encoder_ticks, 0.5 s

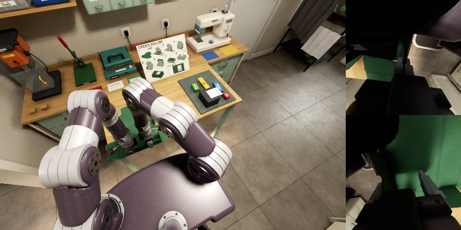R joints -26 58 19 99 -1 5 -61, 377 -35 25, -1 -1 -100, 100 -2 -1, 80. L joints -22 46 28 106 67 0 -135, 347 75 52, -1 1 -100, -100 0 1, 8. Torso joints 784. Base. Camera 6 -29 866, 48 -23 -84, -43 -90 0
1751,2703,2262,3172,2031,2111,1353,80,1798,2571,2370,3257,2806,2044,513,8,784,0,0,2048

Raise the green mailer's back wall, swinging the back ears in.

1745,2765,2238,3147,2039,2096,1351,80,1812,2537,2395,3267,2797,2045,510,38,784,0,0,2048
